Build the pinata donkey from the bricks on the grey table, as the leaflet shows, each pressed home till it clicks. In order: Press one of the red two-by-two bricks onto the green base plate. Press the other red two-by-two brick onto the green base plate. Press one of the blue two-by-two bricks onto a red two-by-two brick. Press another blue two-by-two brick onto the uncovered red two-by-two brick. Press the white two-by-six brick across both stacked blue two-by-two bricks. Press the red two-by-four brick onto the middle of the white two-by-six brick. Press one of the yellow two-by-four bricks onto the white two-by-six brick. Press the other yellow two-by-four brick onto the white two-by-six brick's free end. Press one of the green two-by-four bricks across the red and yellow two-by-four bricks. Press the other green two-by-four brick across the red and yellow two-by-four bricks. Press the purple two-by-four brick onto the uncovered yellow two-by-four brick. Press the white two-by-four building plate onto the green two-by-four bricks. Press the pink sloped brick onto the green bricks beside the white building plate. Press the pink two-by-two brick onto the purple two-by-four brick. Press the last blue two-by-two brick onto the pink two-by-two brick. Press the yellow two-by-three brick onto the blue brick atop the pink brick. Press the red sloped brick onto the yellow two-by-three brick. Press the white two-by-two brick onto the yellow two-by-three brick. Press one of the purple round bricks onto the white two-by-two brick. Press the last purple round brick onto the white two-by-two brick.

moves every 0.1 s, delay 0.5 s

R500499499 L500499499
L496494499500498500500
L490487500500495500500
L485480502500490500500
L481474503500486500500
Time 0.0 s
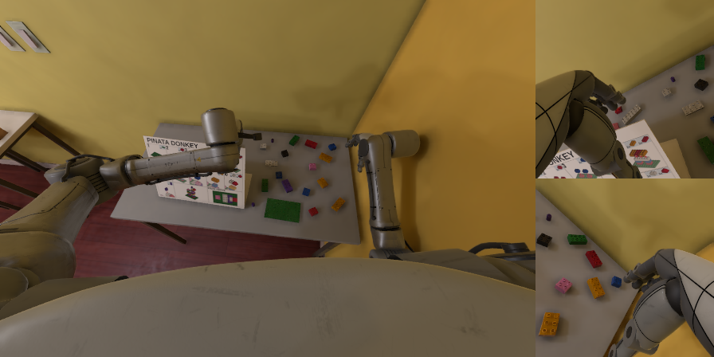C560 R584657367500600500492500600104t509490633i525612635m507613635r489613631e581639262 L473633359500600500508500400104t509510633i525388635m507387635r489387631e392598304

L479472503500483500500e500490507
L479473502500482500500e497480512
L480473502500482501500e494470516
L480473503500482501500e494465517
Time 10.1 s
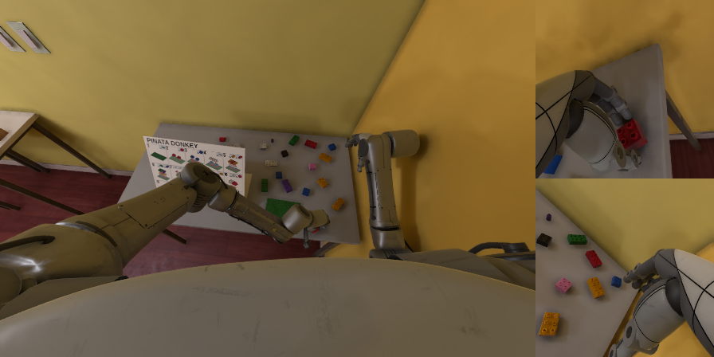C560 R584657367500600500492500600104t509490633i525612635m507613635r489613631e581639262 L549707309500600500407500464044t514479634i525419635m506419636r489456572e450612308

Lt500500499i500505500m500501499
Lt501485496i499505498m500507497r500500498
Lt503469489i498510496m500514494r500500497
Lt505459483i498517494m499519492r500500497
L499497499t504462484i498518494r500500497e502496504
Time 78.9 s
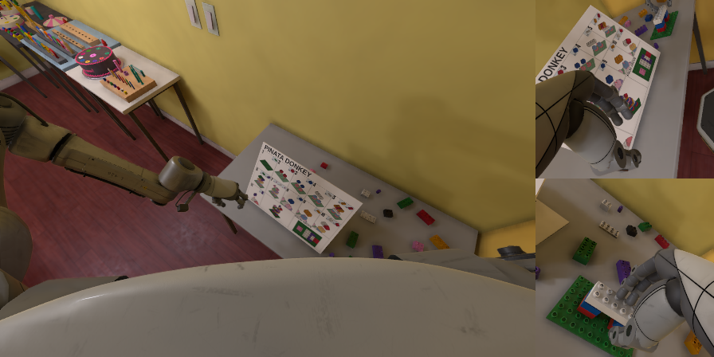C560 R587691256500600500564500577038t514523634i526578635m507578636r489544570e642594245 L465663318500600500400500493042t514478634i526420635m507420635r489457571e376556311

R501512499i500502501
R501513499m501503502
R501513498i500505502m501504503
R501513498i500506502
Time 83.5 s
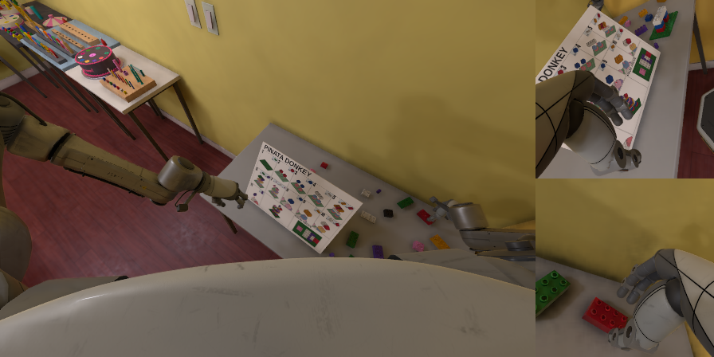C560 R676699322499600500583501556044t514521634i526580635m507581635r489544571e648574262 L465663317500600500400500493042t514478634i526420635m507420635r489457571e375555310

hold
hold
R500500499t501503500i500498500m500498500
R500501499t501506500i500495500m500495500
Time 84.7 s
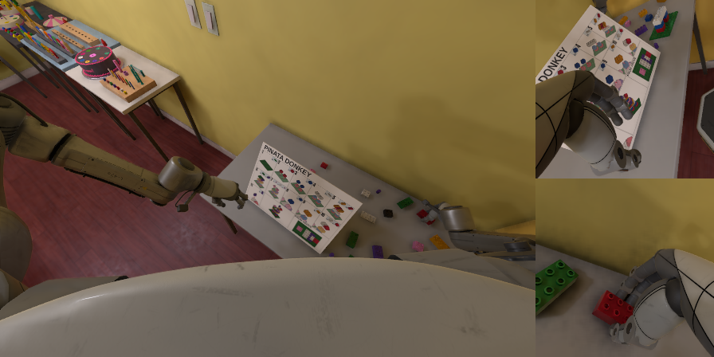C560 R677708322500600500583500556029t515528635i526573636m507573636r489544571e645584261 L465663317500600500400500493042t514478634i526420635m507420635r489457571e375556310

R497477498500499500500t504535485r500500497
R487470495500494500500t504535485i498480494r500500497
R474468491500488500500t503535485r500501497
R464474486500484500500t503535485r500501497
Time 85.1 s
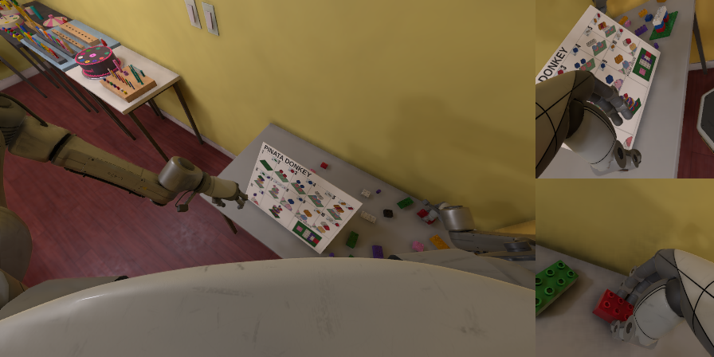C560 R677707322500600500583500556026t516532633i526573635m507573635r489544569e645584261 L465663317500600500400500493042t514478634i526420635m507420635r489457571e375556310

R459482484500481500500t503535485r500501497e506479489
R458489482500480501500t503535485e504486492
R461492482500481501500t503535485m499482493r500501498
R463493481500481501500t503535485
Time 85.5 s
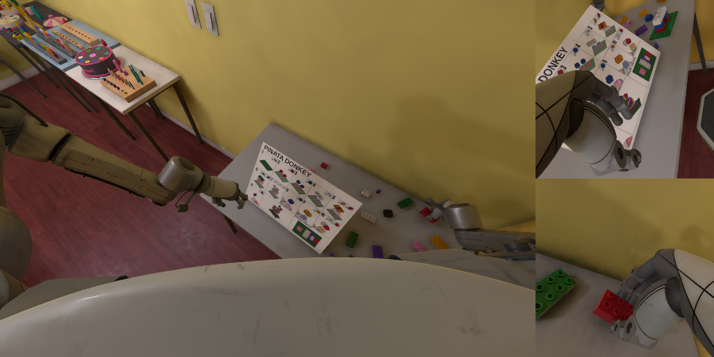C560 R674700322500600500581500559026t515531634i525573635m507573635r489544565e648575259 L465663317500600500400500493042t514478634i526420635m507420635r489457571e375556310

R465494481500481501500t503535485r500502499
R467494481500481501500t503535485
R468494480499480501500t503535485
R469495480499480501500t503535485
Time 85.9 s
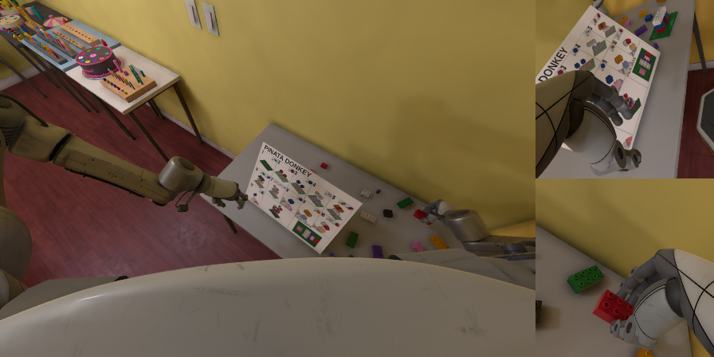C560 R659691316501600500563499577026t515531634i526573635m507573635r489545562e652565255 L465664317500600500400500493042t514478634i526420635m507420635r489457571e375556310

R469495480500481501500t503535485e501494497
R470495480500481501500t503535485
R471495480500481501500t503535485
R471495478499481501500t503535485
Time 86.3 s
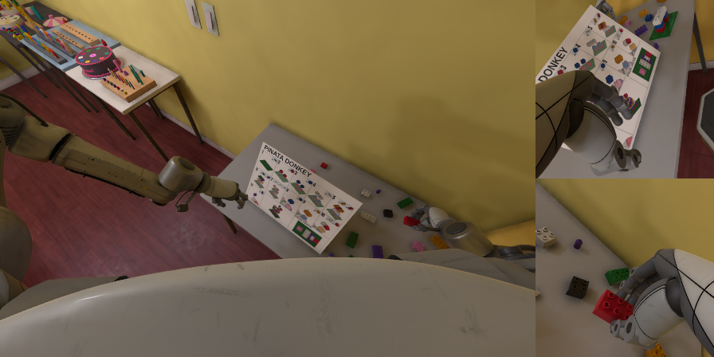C560 R644689308501600501540499592026t515531634i526573635m507573635r489547560e652562250 L465663317500600500400500493042t514478634i526420635m507420635r489457571e375556310

R471495477499481501500t503535485
R472495477500480500500t503535485
R472495476500480500500t503535485
R472496475499481501500t502535485
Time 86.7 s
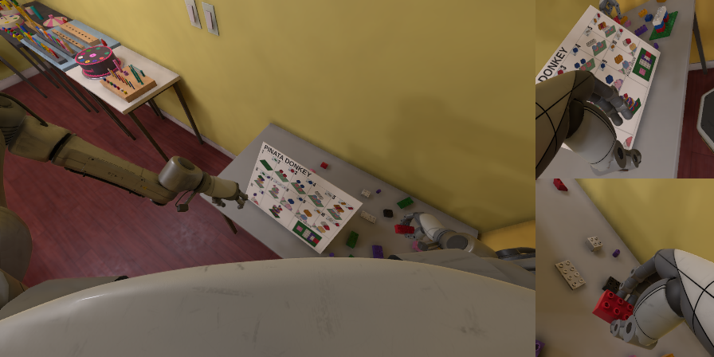C560 R631686301501600501513499599026t515531634i526573635m507573635r489547560e653558248 L465663317500600500400500493042t514478634i526420635m507420635r489457571e375555310

R472496474499481501500t502535485
R472496473499481501500t502535485
R471496471500481500500t502535485
R471497468500481500500t502535485
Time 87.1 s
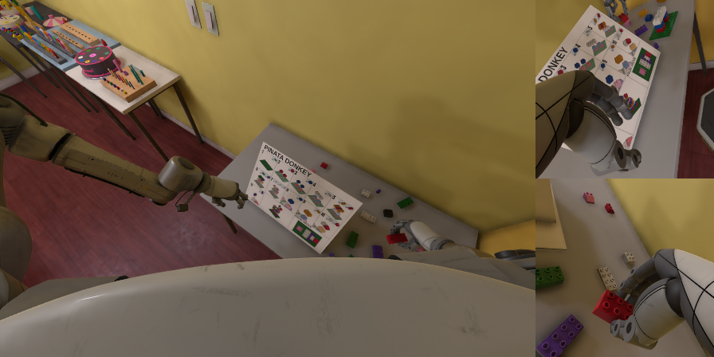C560 R620684292501600501485499599026t515531634i526573635m507573635r489547560e653556247 L465663317500600500400500493042t514478634i526420635m507420635r489457571e375555310

R471499465499481500500t502535485
R471503464499481501500t502535485
R473508464499482501500t502535485
R480515472499486500500t502535485e498519502
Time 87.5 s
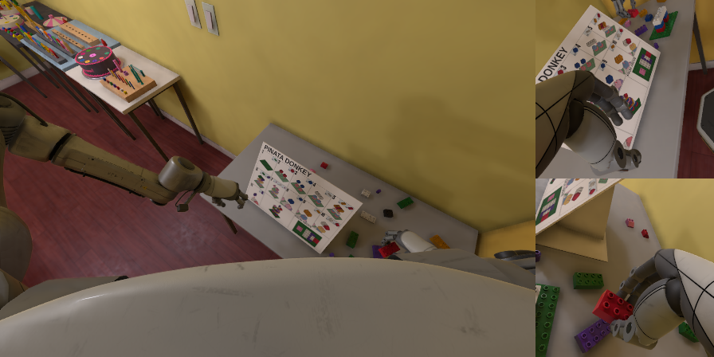C560 R608682282500600500458500591026t515531634i526573635m507573635r489547560e653555246 L465663317500600500400500493042t514478634i526420635m507420635r489457571e375555310

R489518483499491500500t502535485
R495513493500495500500t502535485
Rt502535485
Rt502535485
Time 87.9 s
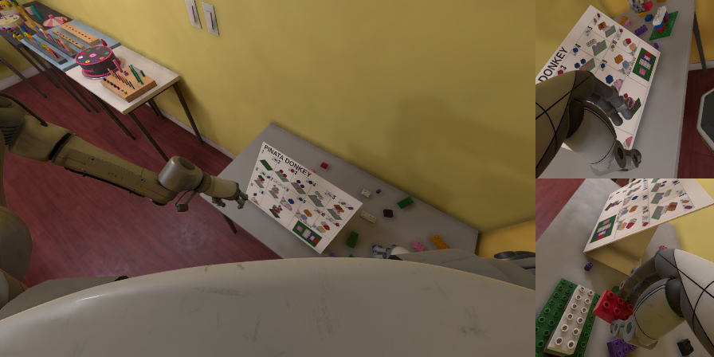C560 R597682268500600501435500576026t515531634i526573635m507573635r489547560e653556245 L465663317500600500400500493042t514478634i526420635m507420635r489457571e375555311

R500499499499500500500t502535485
Rt502535485
Rt502535485
Rt502535485
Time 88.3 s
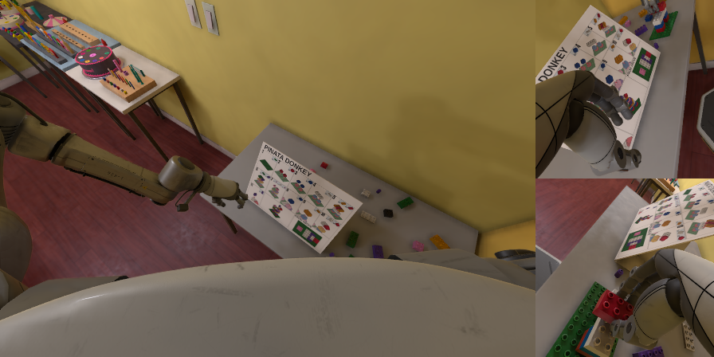C560 R591688260500600501424500565026t515531634i526573635m507573635r489547560e653563245 L465663318500600500400500493042t514478634i526420635m507420635r489457571e375555311

R500502501500501501500t502535485
R500505502500502502500t501535485
R500506502t501535485
R499505501t501535485
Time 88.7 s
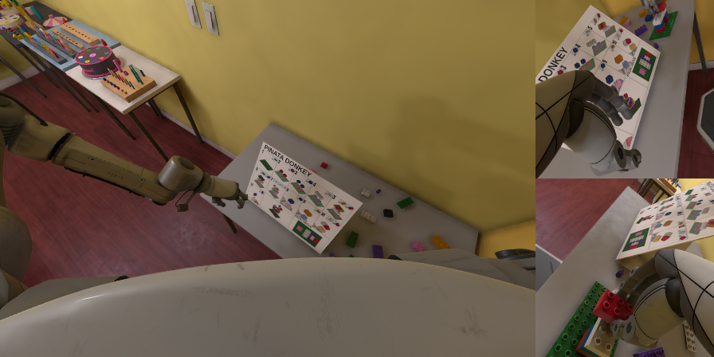C560 R591688260500600500424500565026t515531634i526573635m507573635r489547560e653563246 L465663318500600500400500493042t514478634i526420635m507420635r489457571e375555311

Rt501535485
R499501499500500500500t501535485
Rt501535485
Rt501535485
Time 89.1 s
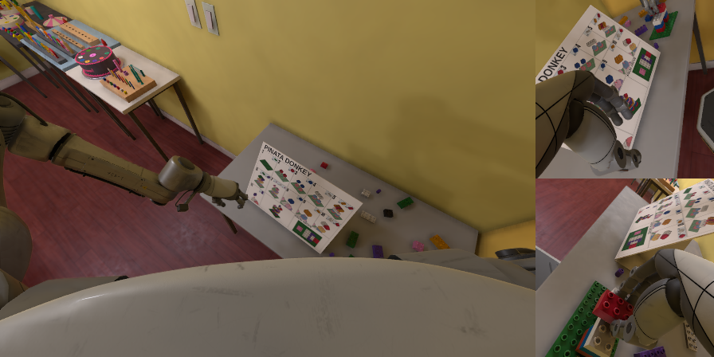C560 R592690261499600500425499566026t515531634i526573635m507573635r489547560e652564247 L465663318500600500400500493042t514478634i526420635m507420635r489457571e375555311

Rt501535485
R499499499t501535485
R499497498t501535485
Rt501535485
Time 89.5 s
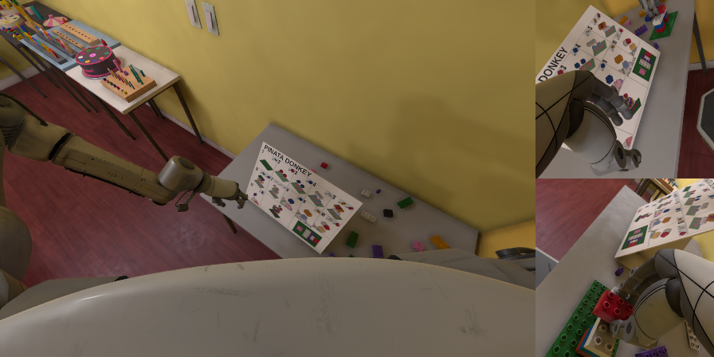C560 R592691261498600500425499566026t515531634i526572635m507572635r489547560e652565247 L465663318500600500400500493042t514478634i526420635m507420635r489457571e376555311

Rt501535485
R499501499t501535485
R499503499t501535485
Rt501535485
Rt501535485
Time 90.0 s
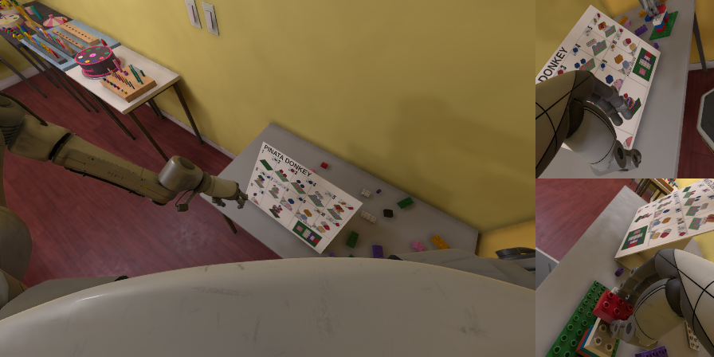C560 R592690261498600500425499566026t515531634i526572635m507572635r489547560e652565247 L465663318500600500400500493042t514478634i526420635m507420635r489457571e375555311

Rt501535485
Rt501535485
R499501499t501535485
R500504499t500535485
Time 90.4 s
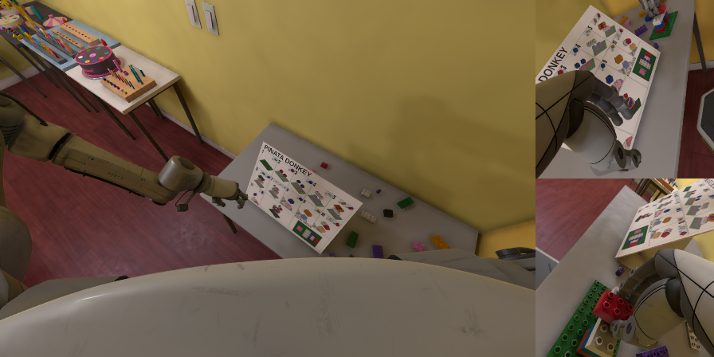C560 R592691261498600500425499566026t515531634i526572635m507572635r489547560e652566247 L465663318500600500400500493042t514478634i526420635m507420635r489457571e375555311

R500506499t500535485
R500508499t500535486
R501509499t500535485m499483493
Rt504537485
Rt504537485
Rt504537485i498482494
Rt504537485
Rt503528490i498486496m500487495
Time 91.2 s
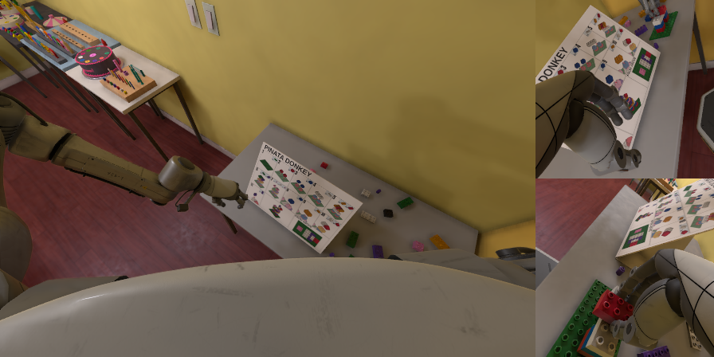C560 R592692261498600500425498566025t515531633i526572635m507572635r489547560e652567247 L465663318500600500400500493042t514478634i526420635m507420635r489457571e376555311

R500503498t501510498i499495499m500495499
R500497498t500499500i499500500m499500500
R500496499i500501500m500501500
R499497499i500501500
Rt500500499i500501500m500501500
